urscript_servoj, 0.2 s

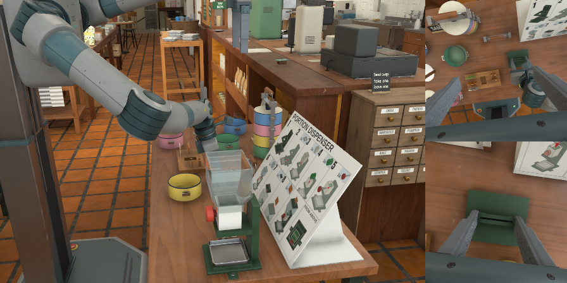R joints 57 42 -88 106 45 -73 71, 580 -213 27, 26 0 -97, 1 -100 0, 63. L joints 106 -3 -90 59 104 -98 63, 663 -103 458, 0 0 -100, 0 -100 0, 128. Torso joints 796. Base. Camera 418 -1348 624, 11 92 -37, 99 -12 -2
servoj([0.9898, 0.7313, -1.5333, 1.8564, 0.7906, -1.2669, 1.2308]) # right
rq_move(129) # right
servoj([1.8497, -0.0594, -1.5671, 1.0291, 1.8156, -1.7018, 1.1065]) # left
rq_move(0) # left
set_torso([0.796])
set_base([0.000, 0.000, 0.0000])

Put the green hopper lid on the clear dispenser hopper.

servoj([0.9901, 0.7296, -1.5327, 1.8531, 0.7924, -1.2661, 1.2292]) # right
rq_move(149) # right
servoj([1.8496, -0.0598, -1.5672, 1.0282, 1.8155, -1.7019, 1.1059]) # left
